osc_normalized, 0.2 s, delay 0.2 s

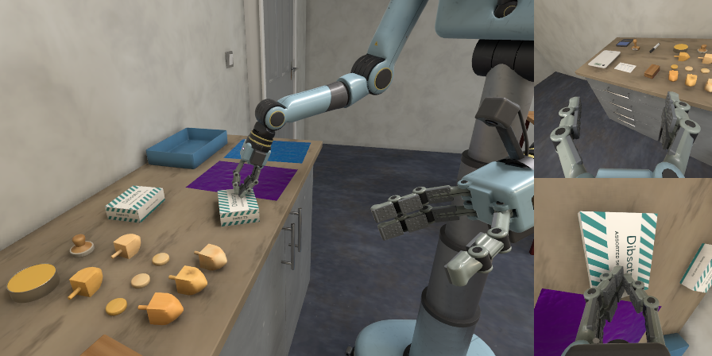R 548 -329 950, 41 -11 -90, 88 -22 43, 0. L 584 247 1153, 92 -20 -34, -29 -93 -21, 104. Camera 835 435 1368, -40 -81 -42, -89 45 -3

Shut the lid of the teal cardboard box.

[-0.079, 0.101, -0.004, 0.000, 0.000, 0.000, 0.99, 0.000, 0.000, 0.000, 0.000, 0.000, 0.000, -1.00]
